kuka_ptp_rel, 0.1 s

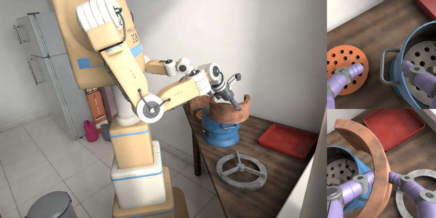R joints 14 4 -19 97 -24 -67 133, 489 -123 270, 58 24 -78, 12 -97 -21, 11, tips 0 -14 145, 0 14 146. L joints 9 13 -37 95 18 -64 118, 460 190 209, 60 0 -80, 9 -99 6, 50, tips 0 34 146, 0 -33 146. Torso joints 685. Base. Camera 150 -916 682, 3 90 -43, 99 -8 -11

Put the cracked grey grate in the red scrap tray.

R: PTP_REL {A1 -0.02, A2 0.01, A3 -0.01, A4 0.05, A5 0.00, A6 -0.01, A7 0.01}
R: GRIP(0.1)
L: PTP_REL {A1 3.21, A2 -1.74, A3 -5.17, A4 -2.07, A5 4.19, A6 -1.88, A7 -0.60}
L: GRIP(50.4)
